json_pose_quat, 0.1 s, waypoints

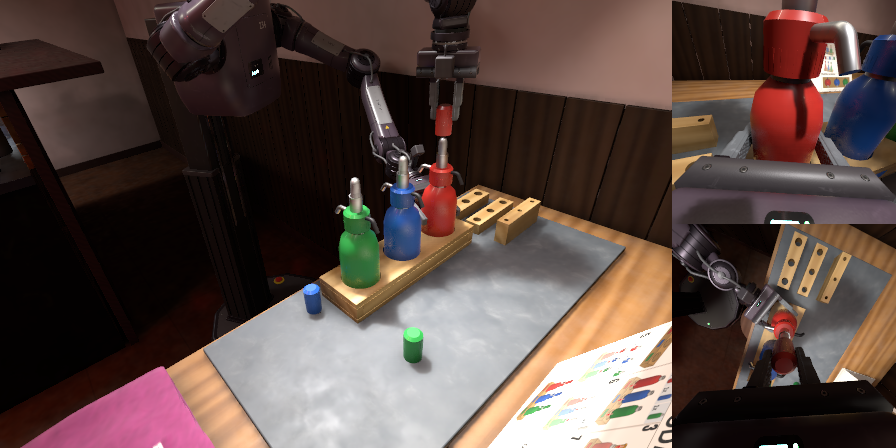R 635 -152 340, 0 0 -100, 100 -8 0, 32. L 639 -156 102, 62 -75 -23, -77 -64 0, 78. Base. Camera 714 -959 585, -33 78 -53, 94 34 -8
{"right": {"position": [0.635, -0.152, 0.340], "rotation": [0.001, -0.733, -0.680, 0.001], "gripper": 0.032}, "left": {"position": [0.639, -0.156, 0.102], "rotation": [0.265, 0.710, -0.332, 0.562], "gripper": 0.078}, "base": [0.000, 0.000, 0.000]}

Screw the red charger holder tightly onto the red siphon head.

{"right": {"position": [0.637, -0.152, 0.336], "rotation": [0.001, -0.735, -0.678, 0.001], "gripper": 0.022}, "left": {"position": [0.639, -0.155, 0.102], "rotation": [0.259, 0.713, -0.333, 0.561], "gripper": 0.063}}
